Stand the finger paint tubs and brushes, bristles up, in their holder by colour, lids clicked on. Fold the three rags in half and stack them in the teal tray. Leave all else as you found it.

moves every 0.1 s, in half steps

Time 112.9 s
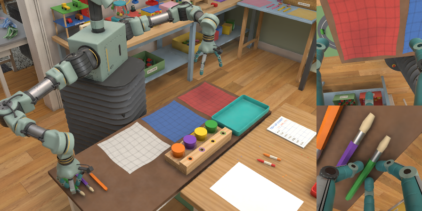C536 R411750456500600500434500425027t500480647i518511646m479512647e353682493 L563702620500600500460500408142t500582647i571459647m429459647e539651686

Rt500505500i496498500
Rt500505500i496497500m506497499
Rt500499500i500499500m506496499
Rm507496499
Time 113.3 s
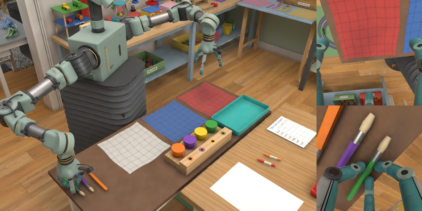C536 R411750456500600500434500425021t500483647i515510647m482511647e353682493 L563702620500600500460500408142t500582647i571459647m429459647e539651686

hold
Rm506496500
Rm506496499
Rm507496499
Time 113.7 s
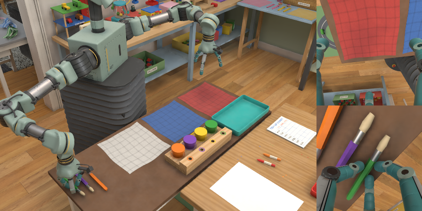C536 R410749456499600500434500425022t500481647i516510647m484510648e353682493 L563702620500600500460500408142t500582647i571459647m429459647e539651686

Rm508495499
hold
Rm508495498
Rm509494498
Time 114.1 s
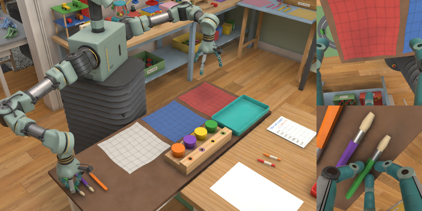C536 R410749456499600500434499425021t500481647i516509647m485509649e353682493 L563702620500600500460500408142t500582647i571459647m429459647e539651686

R504506501m510494498
hold
Rt500505498i495497498m510493494
Rt500512495i487492493m518489488
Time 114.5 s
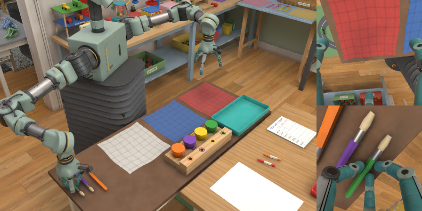C536 R410749456499600500434499425019t500482647i515509647m486509650e353682493 L563702620500600500460500408142t500582647i571459647m429459647e539651686

Rt500517492i480488488m525484482
Rt500519490m518486487
Rt500518491i486490490m516486487
hold
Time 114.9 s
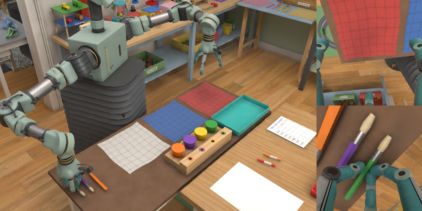C536 R411750456500600500434500425007t500483646i508507643m496506644e353682493 L563702620500600500460500408142t500582647i571459647m429459647e539651686

hold
R503496500
R503490500
R502484501
